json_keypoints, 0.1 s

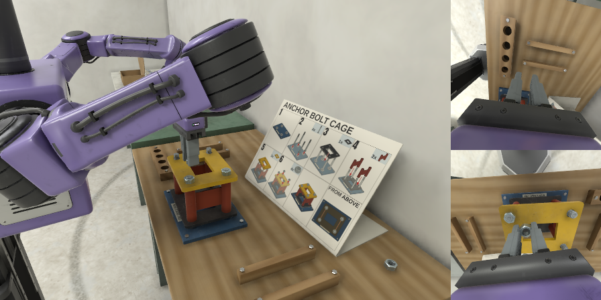R 373 -35 194, 0 -1 -100, -3 100 -1, 23. L 459 305 212, 0 0 -100, 100 -9 0, 20. Base. Camera 145 -677 538, 41 80 -43, 89 -46 -1
{"right": {"points": [372.5, -34.4, 314.1, 373.6, -56.8, 194.3, 372.2, -13.7, 194.0]}, "left": {"points": [459.3, 305.4, 332.5, 479.3, 303.4, 212.5, 439.3, 307.2, 212.5]}, "base": [0.0, 0.0, 0.000]}

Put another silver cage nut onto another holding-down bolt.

{"right": {"points": [369.0, 42.7, 314.1, 374.8, 34.0, 194.1, 363.5, 50.7, 194.0]}, "left": {"points": [459.4, 306.5, 332.1, 479.4, 304.3, 212.1, 439.4, 308.1, 212.1]}}
